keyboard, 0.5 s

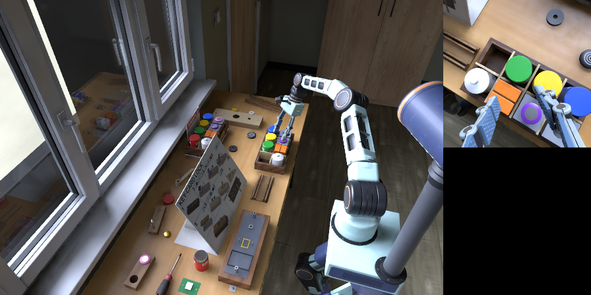R 258 1063 1312, -30 94 -14, -42 0 91, 59. Base. Camera 1214, -2 66 75, 100 3 0

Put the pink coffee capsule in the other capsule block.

> a69 r55 s80 e2 l1
